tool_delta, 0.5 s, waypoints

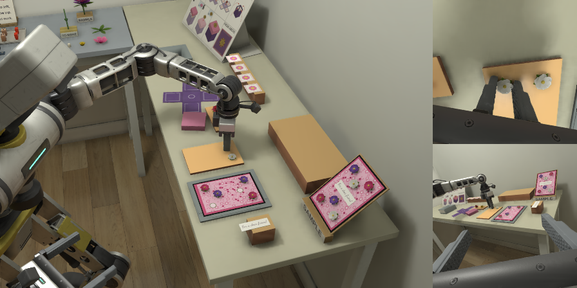R -250 749 533, 66 7 75, 75 3 -66, 110. L 36 908 1066, 0 100 0, -8 0 -100, 24. Base. Camera 929, 0 65 76, 100 0 0

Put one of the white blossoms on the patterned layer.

R500500500 L500500494500500500498 B500500500
